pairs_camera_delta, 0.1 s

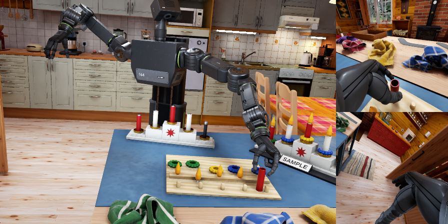R -489 -252 1334, -7 96 27, -42 22 -88, 81, tips 13 -10 103, 18 89 104, 3 90 105, -11 90 102, -24 88 86. L 298 184 930, -44 85 -28, -79 -22 58, 20, tips 13 -17 105, 13 -63 105, 5 -37 62, -9 -34 56, -18 -33 50. Base. Camera 480, 7 -96 -26

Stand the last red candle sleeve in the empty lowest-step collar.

R: position x=+0 y=+0 z=+0 rotation rx=-0.1 ry=+0.0 rz=+0.0 | L: position x=+0 y=+1 z=+1 grip=-1 thumb thumb_x=+0 thumb_y=+0 thumb_z=+0 index index_x=+0 index_y=+0 index_z=+0 middle middle_x=+0 middle_y=+0 middle_z=-1 little little_x=+1 little_y=+0 little_z=+0 | base forward=+0 left=+0 turn_left=+0.0
